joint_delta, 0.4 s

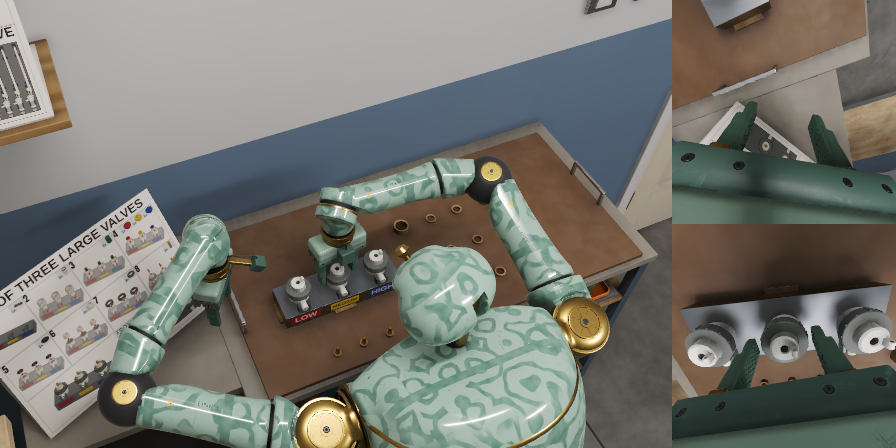R joints 127 3 -101 86 -99 98 -136, 494 50 96, 0 0 -100, 11 -99 0, 63. L joints 126 63 -90 113 150 -128 -27, 477 308 147, 0 0 -100, -83 55 0, 62. Torso joints 178. Base. Camera -317 419 1348, 58 -26 -78, -40 -91 1

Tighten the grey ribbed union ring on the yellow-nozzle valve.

R506501493504512488264500 B500500500
